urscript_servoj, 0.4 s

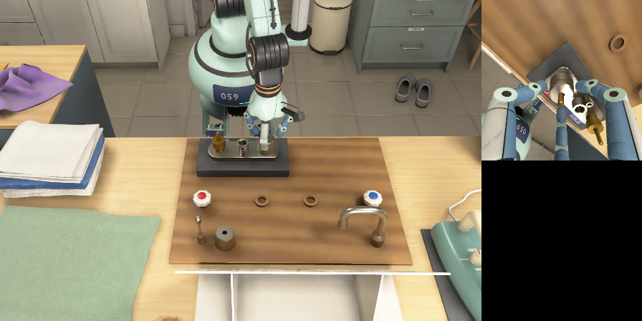R joints -13 17 114 -2 43 82, 408 96 962, -2 0 -100, 37 -93 -1, 52, tips 0 -34 146, 29 16 146, -30 17 146. Torso joints 276. Base. Camera 1221 68 1738, -68 -3 -73, -2 100 -3
servoj([-0.2221, 0.2979, 1.9833, -0.0365, 0.7478, 1.4367])
rq_move(163)
set_thumb([0.000, -0.034, 0.146])
set_index([0.029, 0.016, 0.146])
set_middle([-0.030, 0.017, 0.146])
set_torso([0.276])
set_base([0.000, 0.000, 0.0000])

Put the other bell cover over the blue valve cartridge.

servoj([-0.1658, 0.3195, 1.7868, -0.0230, 0.9239, 1.3679])
rq_move(135)
set_thumb([0.000, -0.041, 0.146])
set_index([0.036, 0.021, 0.146])
set_middle([-0.036, 0.021, 0.147])
set_base([0.000, 0.000, 0.0001])
